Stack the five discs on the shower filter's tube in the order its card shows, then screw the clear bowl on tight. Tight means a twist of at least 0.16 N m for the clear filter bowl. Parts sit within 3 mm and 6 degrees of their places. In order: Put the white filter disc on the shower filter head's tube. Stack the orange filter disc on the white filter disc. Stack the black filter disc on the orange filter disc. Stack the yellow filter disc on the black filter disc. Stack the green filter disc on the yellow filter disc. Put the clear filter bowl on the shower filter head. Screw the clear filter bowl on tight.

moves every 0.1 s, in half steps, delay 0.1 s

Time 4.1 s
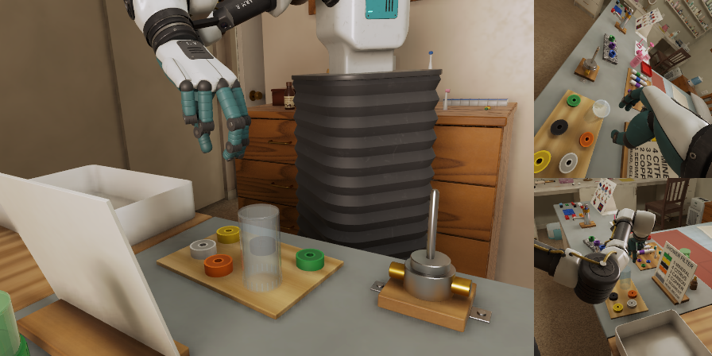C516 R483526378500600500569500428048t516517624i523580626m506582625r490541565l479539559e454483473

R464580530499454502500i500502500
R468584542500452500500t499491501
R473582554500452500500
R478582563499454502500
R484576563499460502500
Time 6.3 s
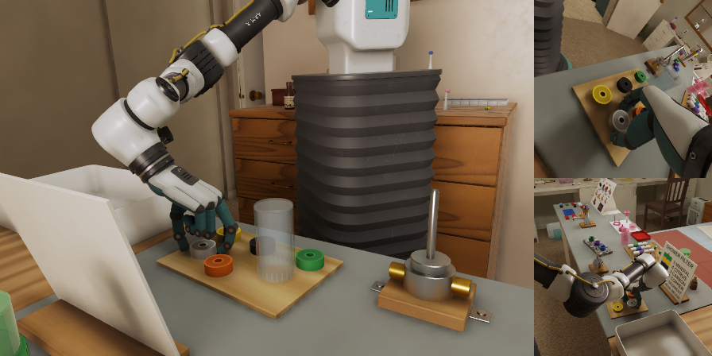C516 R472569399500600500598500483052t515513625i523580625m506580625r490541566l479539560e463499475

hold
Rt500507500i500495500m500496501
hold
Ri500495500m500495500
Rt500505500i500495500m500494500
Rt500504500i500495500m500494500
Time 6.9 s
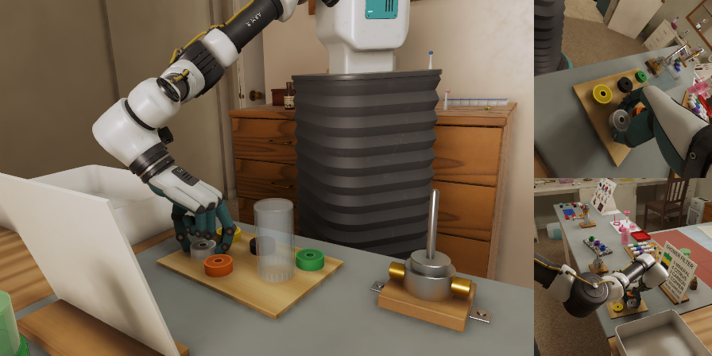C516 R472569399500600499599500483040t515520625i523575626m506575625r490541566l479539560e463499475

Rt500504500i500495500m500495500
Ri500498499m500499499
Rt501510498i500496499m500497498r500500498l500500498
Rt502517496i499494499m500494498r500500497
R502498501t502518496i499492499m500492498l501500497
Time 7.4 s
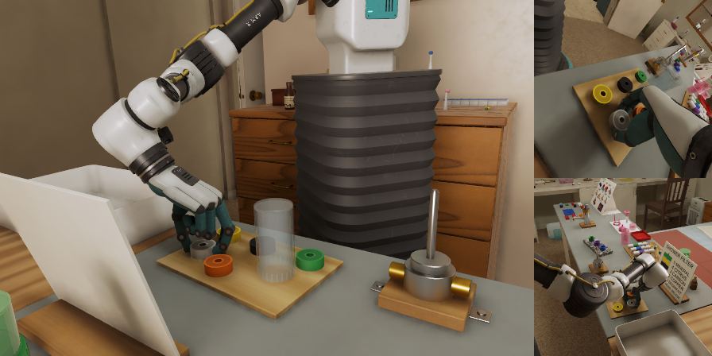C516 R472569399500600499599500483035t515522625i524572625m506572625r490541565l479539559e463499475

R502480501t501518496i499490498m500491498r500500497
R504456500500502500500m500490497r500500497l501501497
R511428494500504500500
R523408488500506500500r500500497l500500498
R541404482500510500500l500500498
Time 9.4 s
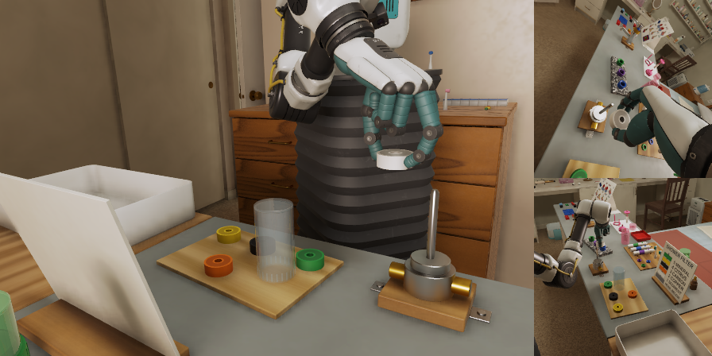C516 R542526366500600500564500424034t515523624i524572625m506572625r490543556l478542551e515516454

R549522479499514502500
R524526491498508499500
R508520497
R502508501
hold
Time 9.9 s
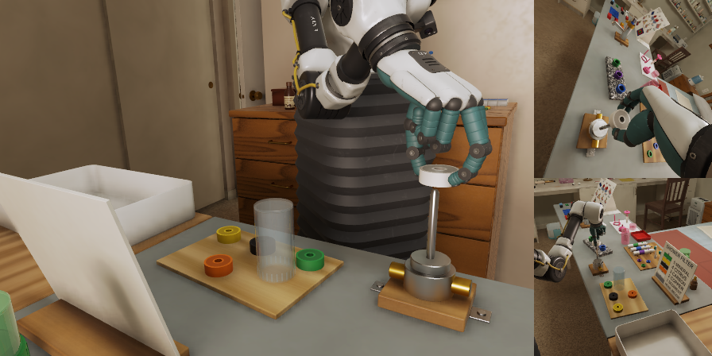C516 R551531362500600500557500418034t515523624i524572625m506572625r490543556l478542551e530515452

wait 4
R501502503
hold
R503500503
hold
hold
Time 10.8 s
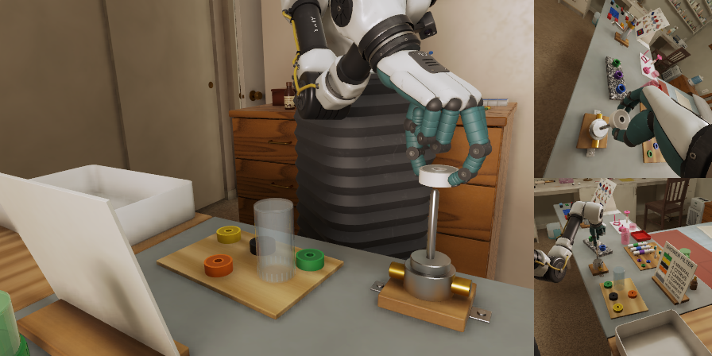C516 R551531362500600500557500418034t515523624i524572625m506572625r490543556l478542551e530515453

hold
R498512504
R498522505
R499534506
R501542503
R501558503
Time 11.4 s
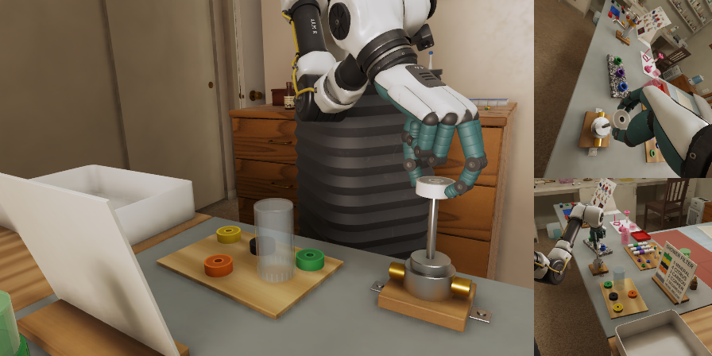C516 R550536363500600500557500418034t515523624i524571625m506572625r490543556l478542551e529517454

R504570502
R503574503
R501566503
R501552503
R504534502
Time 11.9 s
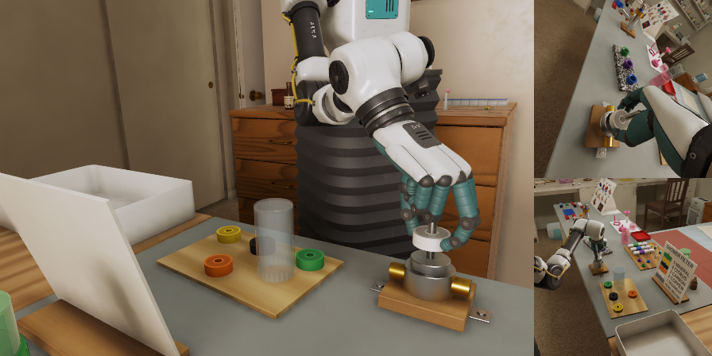C516 R550553363500600500557500418034t515523624i524571625m506572625r490543556l478542551e529520459

R504516502
hold
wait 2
Rt500509498i499496499m500495499
Rt500501500i500499500m500499500
Rt500498500i500502500m500502500
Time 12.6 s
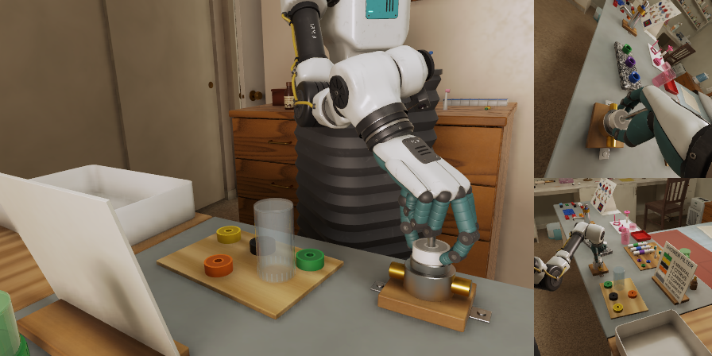C516 R551556363500600500557500418034t514522624i524572625m506572625r490543556l478542551e529520459

R501498503t500496500i500504500m500504500
R497482501500502500500t501491500i500509500m500509500r500499502l500499501
R491460500499506502500r500496504l501498505
R468438498499518502500t501495500i500504500m500504500r500499505l500499504
R441432499500532500500r500499503l501498504
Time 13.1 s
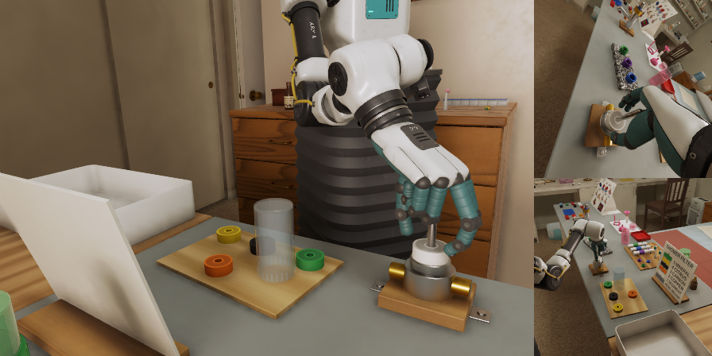C516 R549550363500600500555500416052t515513625i524580625m506581626r490541559l478540553e528520459

R415444503500540500500r500501504l500499504
R403462506502542501500l501499504
R398480513502534501500r500501503
R395490518500526500500r500500502
R392496525500516500500l500500501
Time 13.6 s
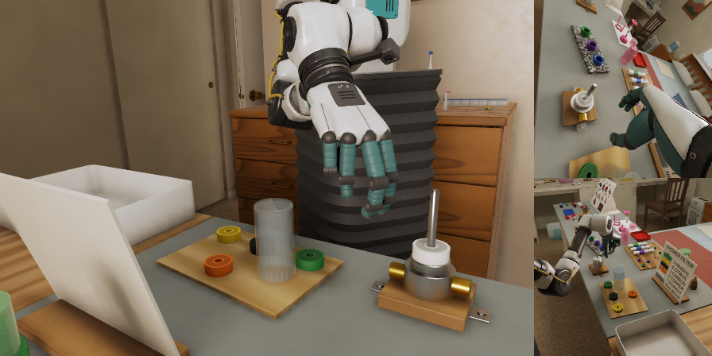C516 R525539364500600500525500403052t515513625i524580625m506581626r490542564l479539559e514520460

R396498531r500499501
R398500539500494500500r500499501
R400502545500482500500
R405510549500472500500r500499501
R412524554500464500500
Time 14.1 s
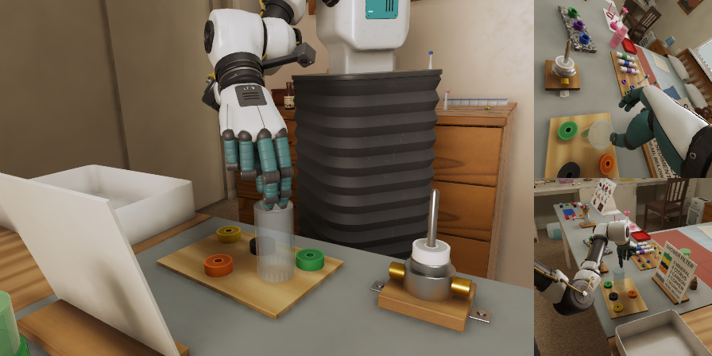C516 R498538373500600500528500404052t515513625i524580625m506581626r490540565l479539559e480513471

R424548551500460500500
R437566546500462500500
R459578532500472500500
R477578520500482500500
R491564509
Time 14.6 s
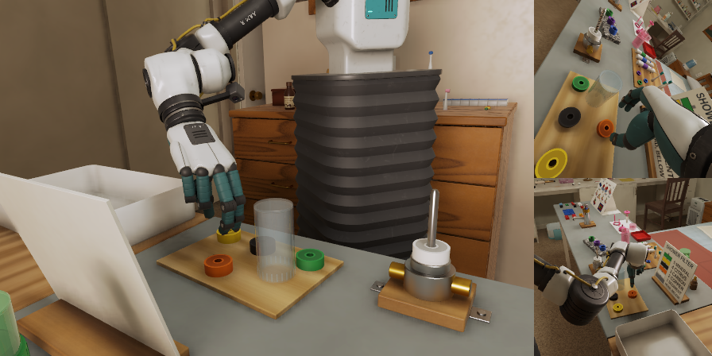C516 R481553384500600500555500417052t515513625i524580625m506581626r490540566l479539559e457495482

R498544504
R502522501500498500500
hold
hold
hold
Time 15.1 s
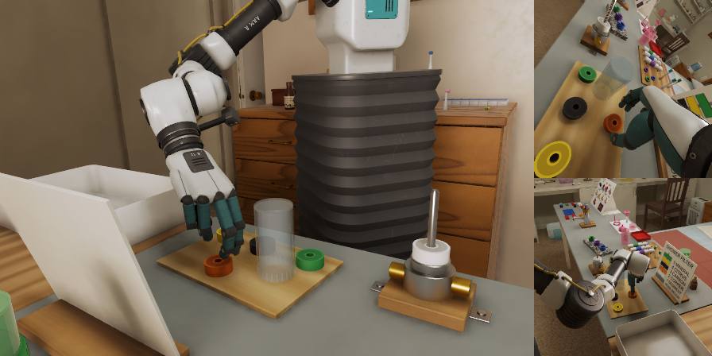C516 R481561385500600500558500418052t515513625i524580625m506581626r490540566l479539559e461500482

hold
R502514501
R503526499
R503532499
R503530499
R500526500
R502522501
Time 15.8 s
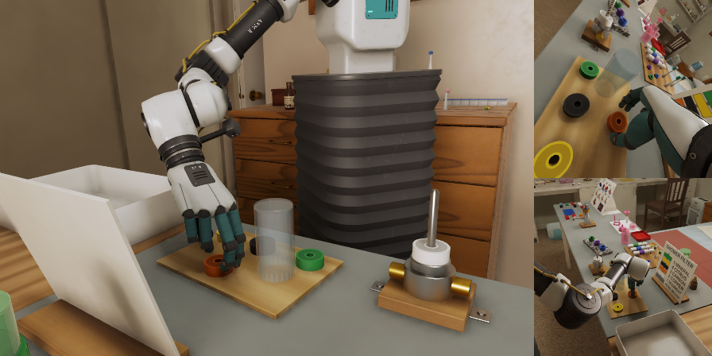C516 R481566385500600500558500418052t515513625i524580625m506581626r490540566l479539559e465504482

hold
hold
hold
R500502500
hold
hold
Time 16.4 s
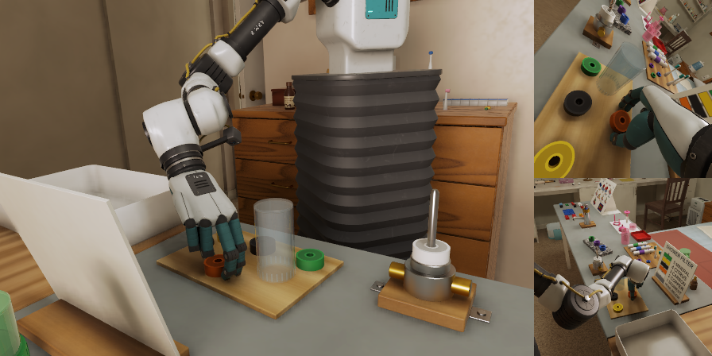C516 R481569385500600500558500418052t515513625i524580625m506581626r490540566l479539559e467506482

hold
hold
R503500499
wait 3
Rt500505500i500495500m500495500
hold
Rt500505500i500495500m500495500
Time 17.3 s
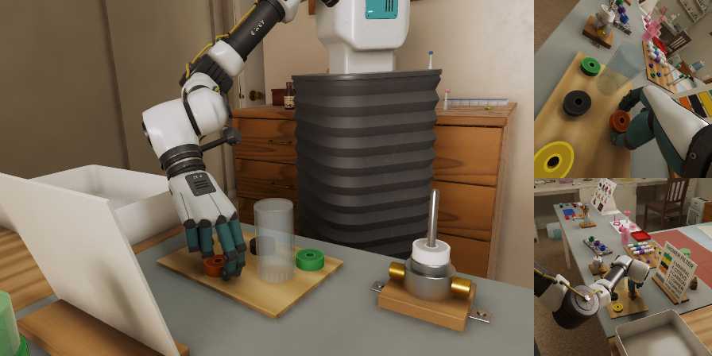C516 R481569385500600500558500418051t515514625i524579625m506580626r490540566l479539559e467506481

Rt500505500i500495500m500495500
Ri500495500m500495500
Rt500504500i500495500m500494500
Rt499504500i500495500m500494500
Rt499500500i500495500m500500499
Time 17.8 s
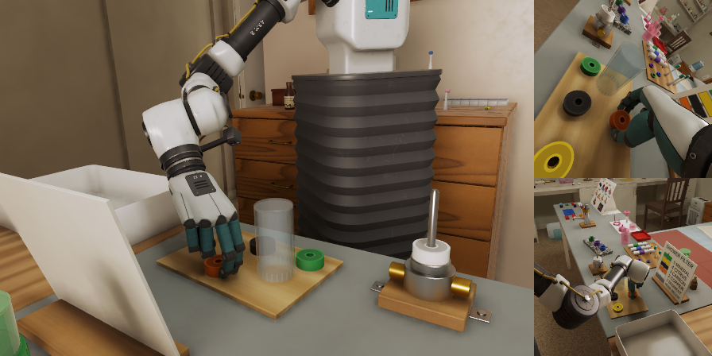C516 R481569385500600500558500418036t516520625i524571625m506572626r490540566l479539559e467506481

Rt500504499i499499500m500498499
R502498501t501511498i499497499m500495498r500501498l500500499
R502478501t502518496i499494498m500492498r500500497l501500497
R502454501t501514497i499494498m500493498
R503424499500502500500m500493498r500500497l501501497
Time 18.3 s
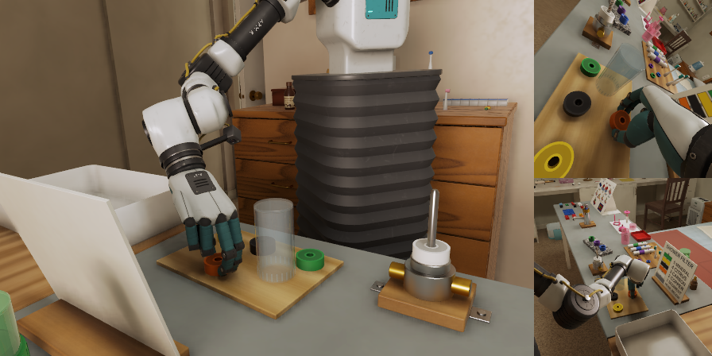C516 R481567385500600500558500418034t515521624i524569625m506571625r490540564l479539558e466505482

R507402499r500500497l501500497
R520392494500506500500i499494499m500492498r500500497
R537398491500510500500t501514497i499493499r500500497l500500498
R560412484500518500500t501515497m500491498r500500497l500500498
R579430477500524500500t501516496i499492498m500491497
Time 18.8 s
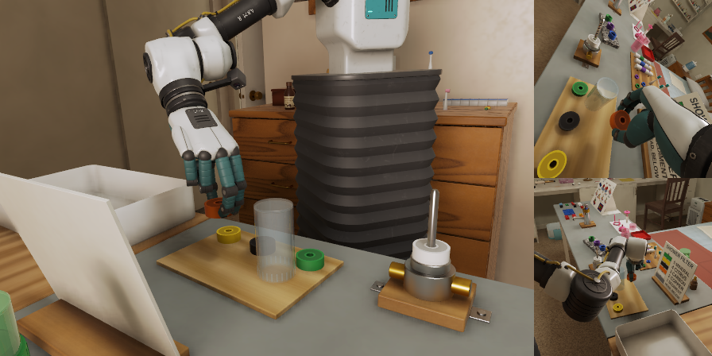C516 R484543383500600500554500416033t515521624i524569625m506570625r490540560l479539554e454489481

R590454471500528500500t501518496m500490497r500501498l500501498
R596472469500530500500i499492498
R598484468500532500500
R600490469500532500500r499501499l500501499
R604494469502532501500
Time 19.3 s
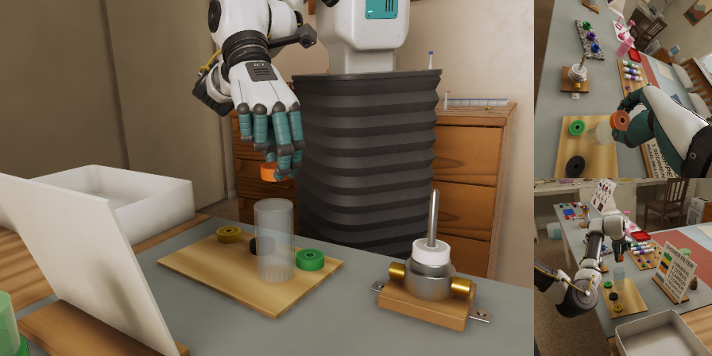C516 R507531376500600500531500405033t515521624i524569625m506570625r491541557l479540552e480512471

R607496468502532501500
R612496467499534502500t502518496r500502499l500501500
R612498467499534502500
R606500469499532502500
R594502472499530502500
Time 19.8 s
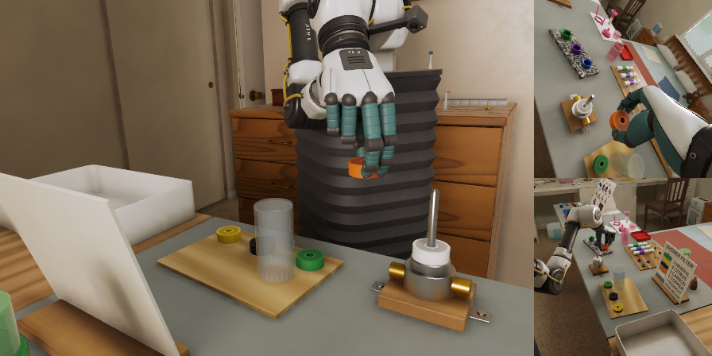C516 R535529368501600500501500400033t516521624i524569625m506570625r490543556l478542551e527521460

R572506478499524502500
R548512487499514502500
R525512494500508500500
R509508500
hold
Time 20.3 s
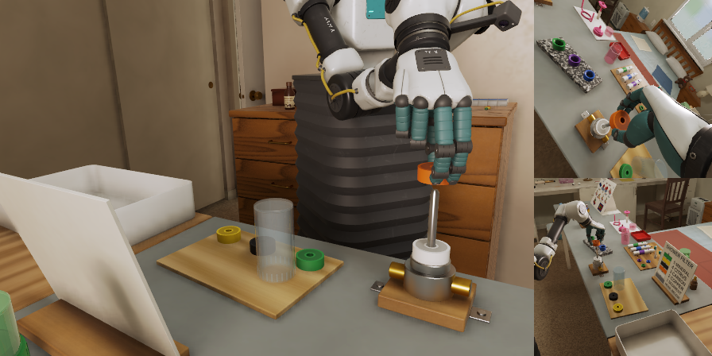C516 R551531362500600501483501401033t516521624i524569625m506570625r490543556l478542551e547516458

hold
hold
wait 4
R499514502
R497526501
R497544501
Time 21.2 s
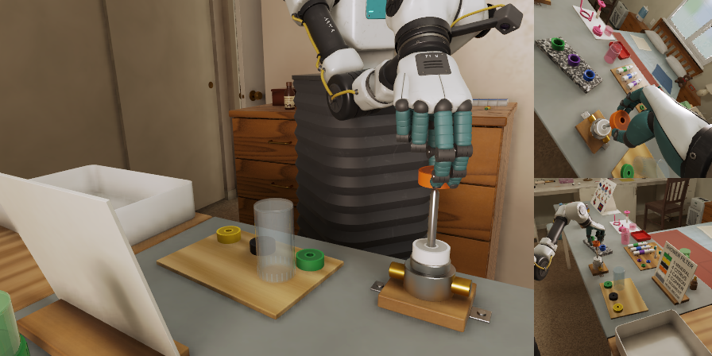C516 R551533362500600500482500402033t516521624i524569625m506570625r490543556l478542551e547516458

R499554502
R501568503
R502572501
R502562501t500518496
R501540503
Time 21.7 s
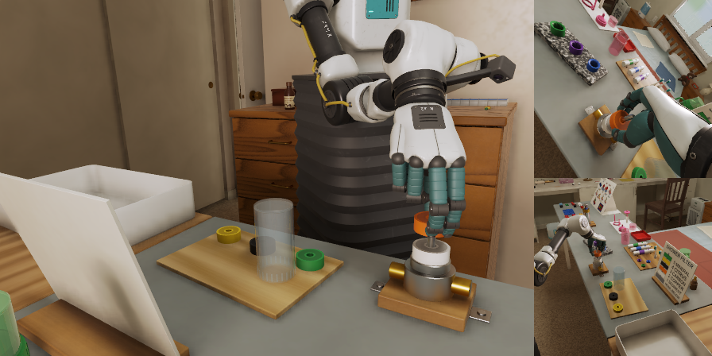C516 R551548362500600501483501402033t516521624i524569625m506570625r490543556l478542551e544519462

R501522503
hold
hold
Rt501514498i500494499m500493498
Rt500505499i500498499m500498499
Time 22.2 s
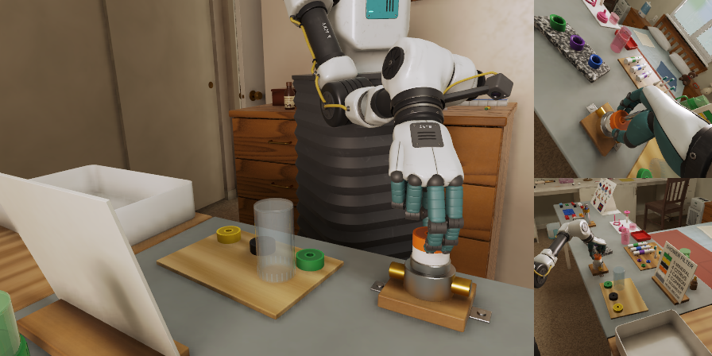C516 R551552362500600500482500402033t515521624i524568625m506570625r490543556l478542551e544520463

Rt500499500i500501500m500501500
R501500503t500497500i499504500m500503500
R494486508500502500500t500495500i499505500m500505500
R483470514499504502500t500491500i500512500m500511500r500498503l501498502
R460458530499512502500t500495500i500511500r500497504l500499503
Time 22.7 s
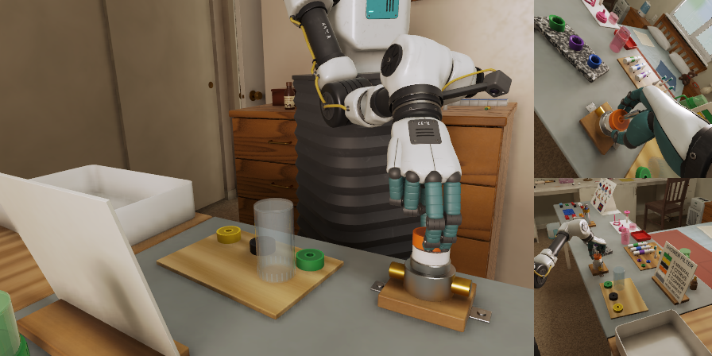C516 R550550363500600500482500402042t515517624i523574625m506575625r490543556l478542551e544520464

R439456547500518500500i500508500m500505500r500499505l501498506
R426460556500520500500i500501500m500500499r500499503l500499504
R421464558500522500500i500498500m500498500
R418470559502524501500i500497500m500499500r500500502l500500502
R418472559502524501500r500500502
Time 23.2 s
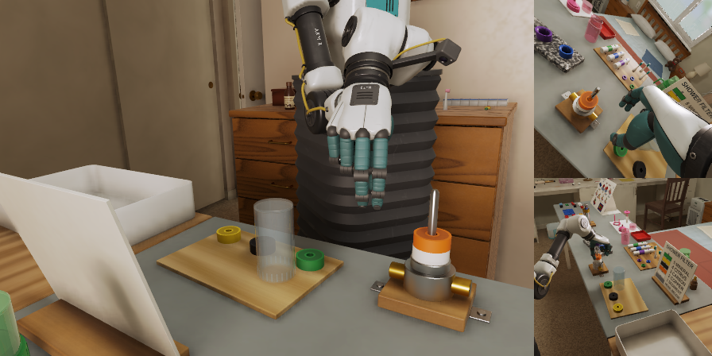C516 R532539375500600500465500406053t515513624i524582625m506581625r490540562l478539557e535525470

R418472559502524501500r500500502
R417474561500524500500r500500502l500500502
R417482561500524500500r500500502
R420496560502522501500r500500502
R427522555502522501500l501500500
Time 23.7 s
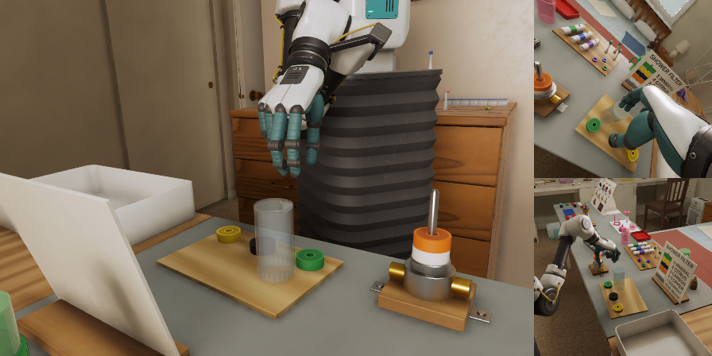C516 R510533391500600500446500416052t515513624i524580625m506580625r490540565l478539559e515529477

R434550549502520501500
R453576536500514500500
R473590521500508500500
R491594509
R499580502
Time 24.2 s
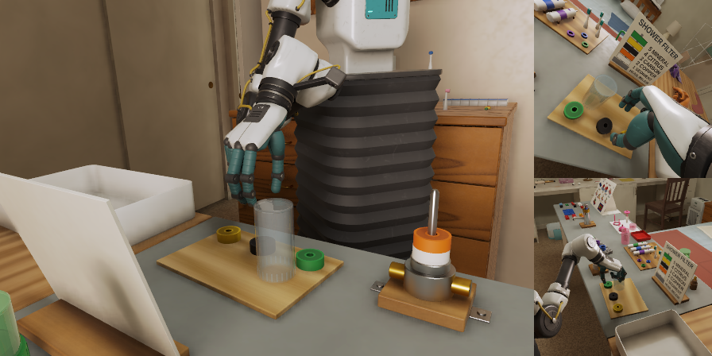C516 R497550400500600501436501423052t515513624i524580625m506580625r490540566l479539559e496528492

R502560501
R502538501
R502520501
R502508501
hold
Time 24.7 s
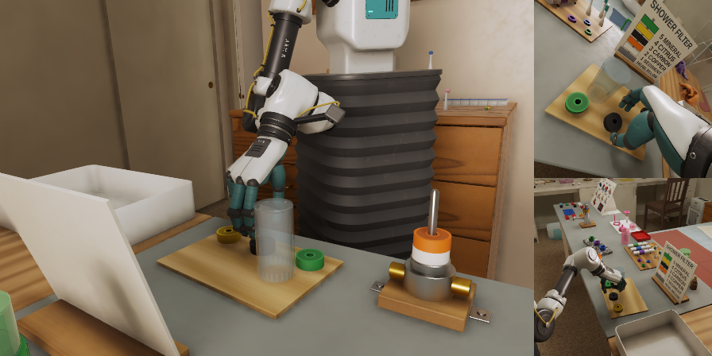C516 R497561400500600500436501423052t515513624i524580625m506580625r490540566l479539559e499529497

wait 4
R503500499
hold
hold
hold
R501514498
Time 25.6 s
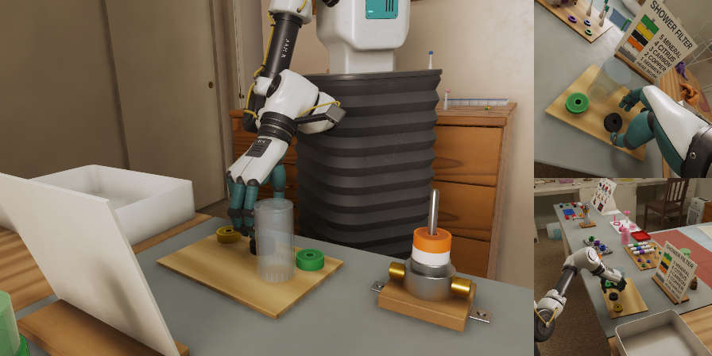C516 R497561400500600500436500423052t515513624i524580625m506580625r490540566l479539559e499529497

R500526496
R502532496
R503530499
R502526501
R502522501
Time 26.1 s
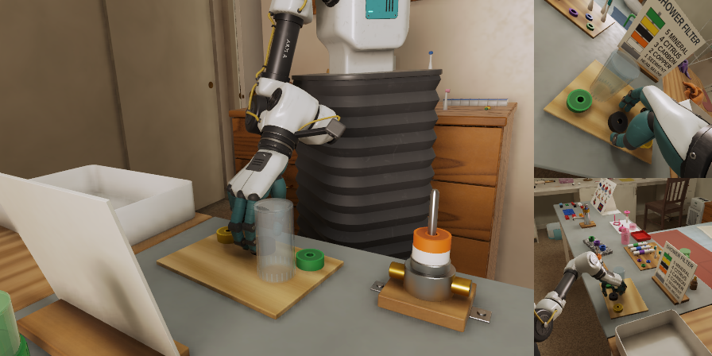C516 R497567400500600500436501423052t515513624i524580625m506580625r490540566l479539559e500530497

hold
R502506501
hold
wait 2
Rt500505500i500495500m500495500
R500500500
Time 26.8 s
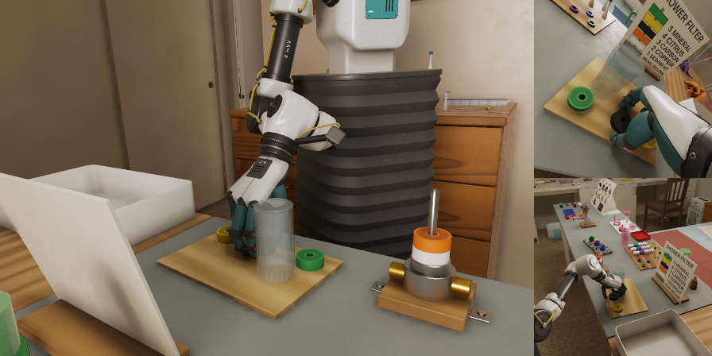C516 R497569400500600500436500423052t515513624i524580625m506580625r490540566l479539559e501530498

Rt500505500i500495500m500495500
Rt500504500i500495500m500495500
Rt500504500i500495500m500495500
Rt500504500i500495500m500495500
Rt500504500i500495500m500495500
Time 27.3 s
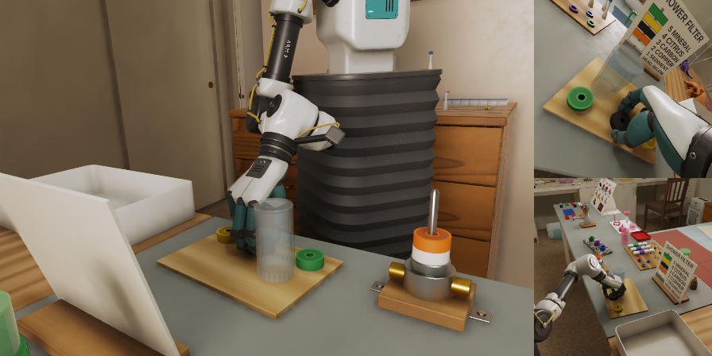C516 R497569400500600500436500423038t515519625i524572625m506573625r490540566l479539559e501530498

Rt500499500i500495500m500500499
Rt500504499i500499499m500498499
R502498501t500511498i499497499m500496499r500500498l500500499
R502482501t501518496i499495498m500493498r500500497l500500497
R502460501t501513497i499495499m500494498
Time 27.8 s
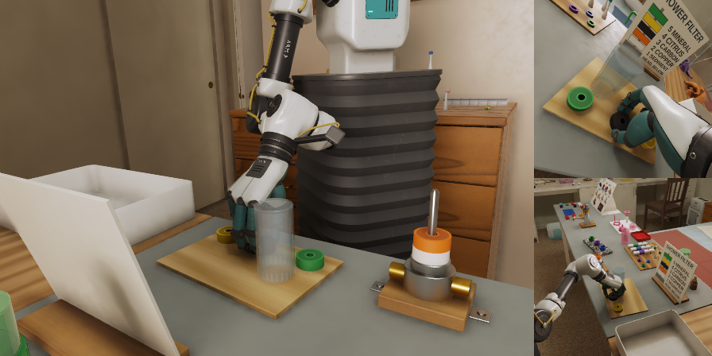C516 R497569400500600500436500423035t515520624i524569625m506571625r490540565l479539559e501530498

R503432499t501512498i500494499m500492498r500500497
R503410499r500500497l501501498
R509400495500498500500t500513498l501501498
R518402489500496500500t500515497i499494499r500500497l501501498
R541418473502492501500t501517496i499493498m500491497l500500498
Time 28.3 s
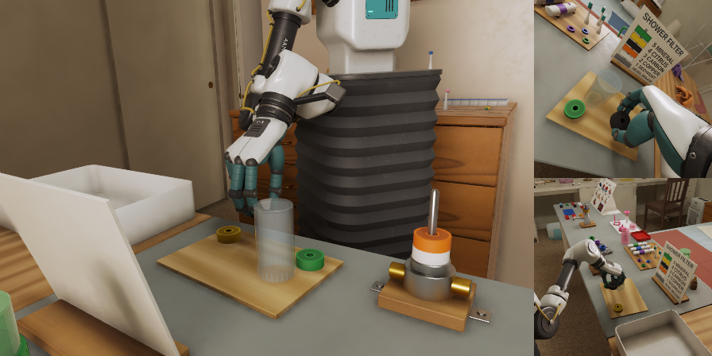C516 R498550399500600500436500423033t516521624i524569625m506571625r490540561l479540555e497528493

R563436458502486501500t501517496r500501497l500500498
R579460448500482500500l500500498
R585476444500480500500l500501498
R588484441500480500500
R586486441500480500500m499490497r499501499
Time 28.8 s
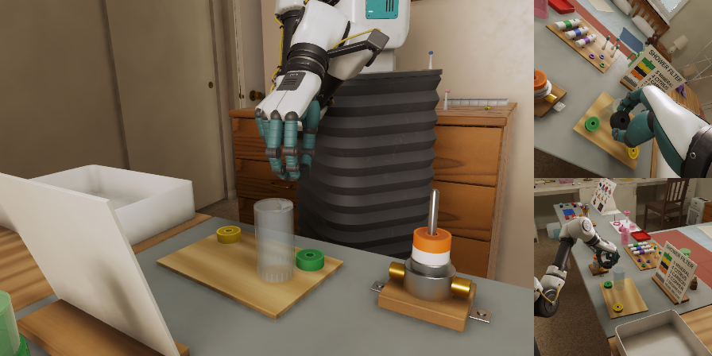C516 R513535388500600501446501416033t516522624i524568625m507571625r491541557l479541552e517528477

R589486440500480500500
R588486441497480501500
R587486443497480501500
R586486442498480499500
R576490449500482500500
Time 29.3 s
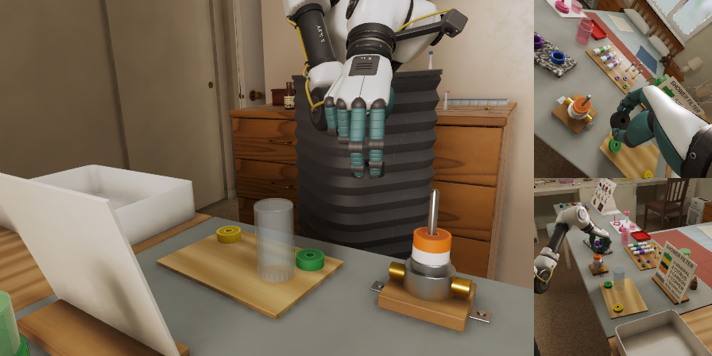C516 R536531373499600500463500407032t516522624i524568625m506571625r490542557l478541551e539522465

R566496456500484500500
R549506470498490499500
R529512485498494499500
R513510495
hold
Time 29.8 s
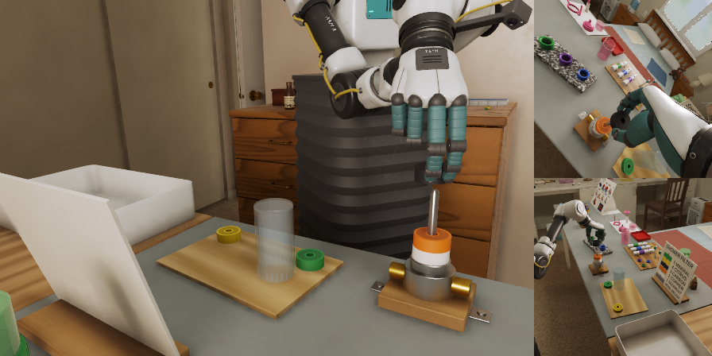C516 R551531363499600501474500403032t516522624i524568625m506571625r490542557l478541551e548515458

hold
hold
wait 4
R499502502
hold
R501500503
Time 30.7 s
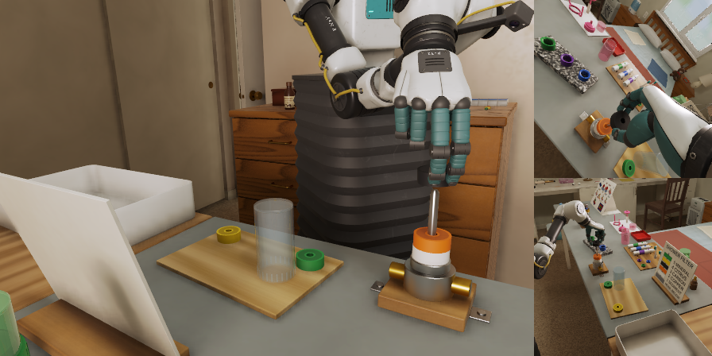C516 R551531362500600500474500403032t516522624i524568625m506571625r490542557l478541551e548515458

hold
hold
R502508501500500504500
R504516500502500510500
R504526500t500517496m500489496r500501499
R502536501
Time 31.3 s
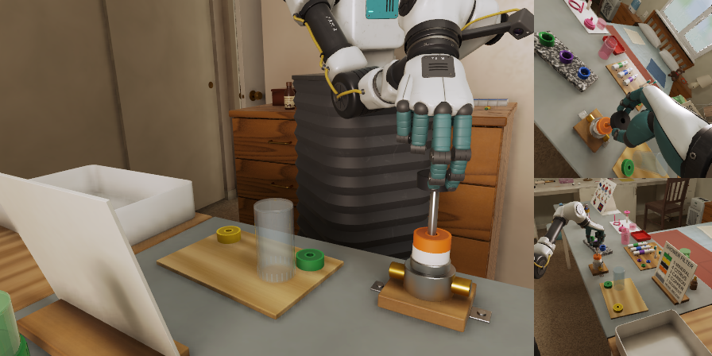C516 R552533362496600501474500403032t516522624i524568625m506571625r490542557l478541551e549515458

R499554502
R501566503
R501556503
R502538501
R502520501
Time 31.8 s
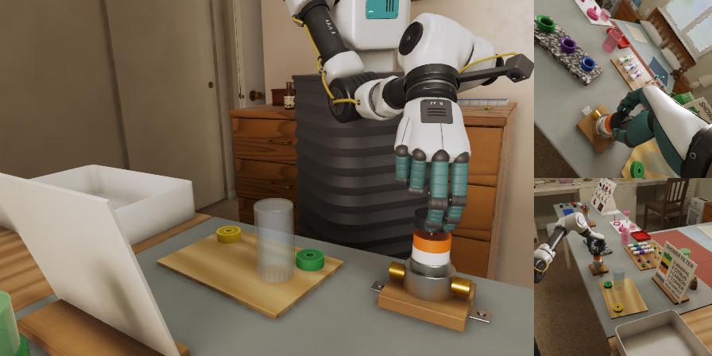C516 R551546362495600501474500403032t515522624i524568625m506571625r490543556l478541551e548517461

hold
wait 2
Rt500509498i499497499m500495498
Rt500499500i500499500m500499500
Rt500498500i500502500m500502500
R500498504t500496500i500504500m500504500
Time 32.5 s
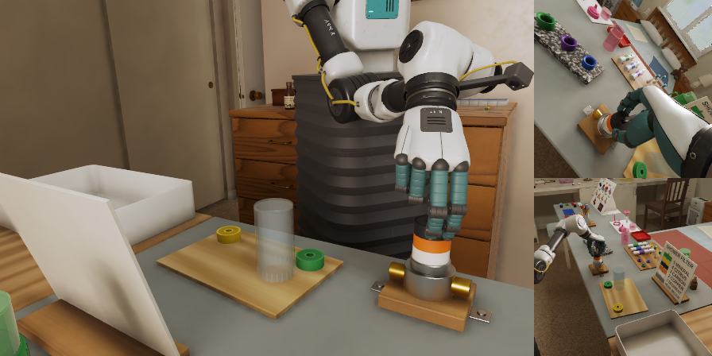C516 R551548362495600501474500403035t515520624i524568625m506571625r490543556l478541551e547518462

R488486508t500492500i500511500m500509500r500499502l500499502
R470472513t500493500r500497503l500499504
R436468524500502500500t500496500r500498506l500499503
R411474536498504499500r500499504l501499505
R398484546498508499500m501500500
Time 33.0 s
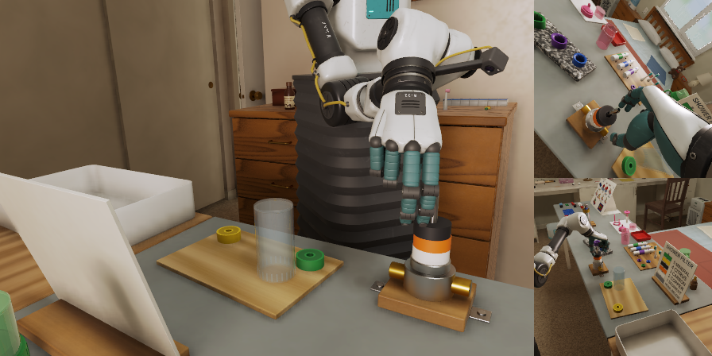C516 R542542365496600501473500404052t515513624i524579625m506580625r490540560l478540555e543520463

R397488552501512498500r500500502l501499504
R402492556501516498500r500500502l500500502
R403494559501522498500r500500502
R404496566501526498500r500500502l500500501
R409496570500530500500r500500502
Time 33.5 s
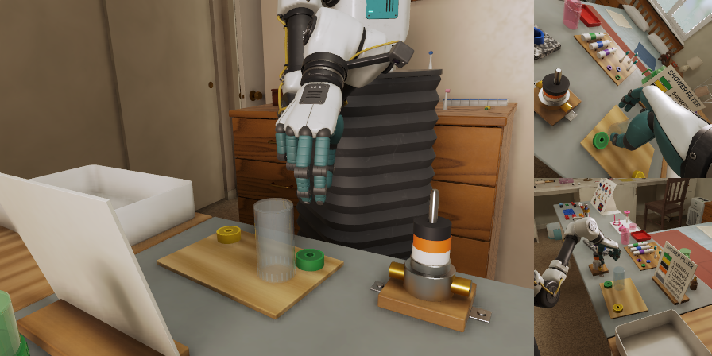C516 R515539379498600501460500409052t515513624i524580625m507580625r490540564l478539559e520527472

R413496575500536500500r500500502
R416498578500540500500
R421506582501544498500
R427518583501546498500
R436540578500544500500
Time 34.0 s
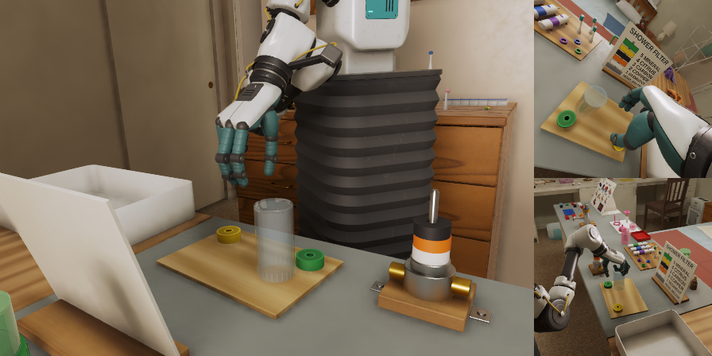C516 R493539400500600501431500428052t515513624i524580625m507580625r490540566l479539560e492525486

R446564570500542500500
R465580548500530500500
R480582528500518500500
R494566513500508500500
R499548506500504500500
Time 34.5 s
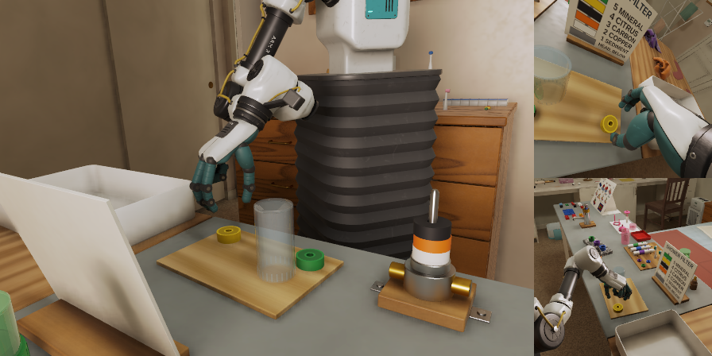C516 R482556413500600501414500449052t515513624i524580625m507580625r490540566l479539560e482522502

R502524501
hold
hold
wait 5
R503502499
hold
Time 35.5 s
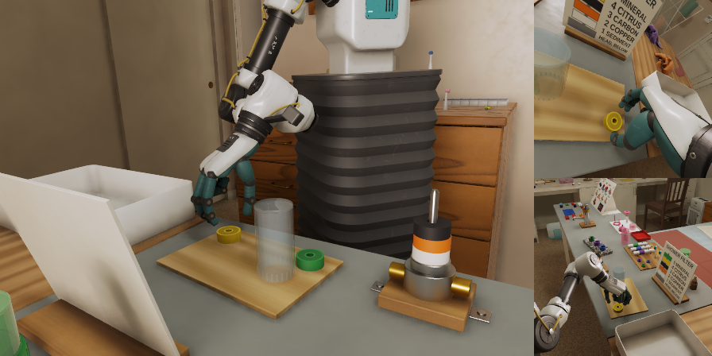C516 R482561413500600500413500450052t515513624i524580625m507580625r490540566l479539560e484523504

hold
hold
R499514497
R500526496
R500532496
R503532499
